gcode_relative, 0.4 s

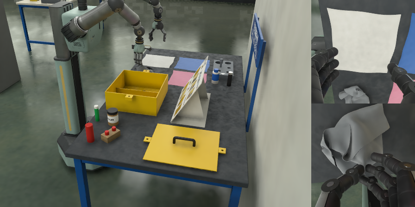R 447 20 107, -1 0 -100, -9 -100 1, 0, tips 0 -6 144, 23 22 146, 0 11 147, -23 -3 145. L 509 372 183, 0 0 -100, 100 -5 0, 90, tips 0 55 145, 23 -53 147, 0 -53 147, -23 -53 146. Base. Camera 969 -1943 912, -17 85 -49, 98 21 1

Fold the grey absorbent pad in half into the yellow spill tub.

T1 G91 G1 X14.2 Y4.2 Z63.9
T2 G91 G1 X0.0 Y0.0 Z0.0 A0.0 B0.0 C0.0 S90.0
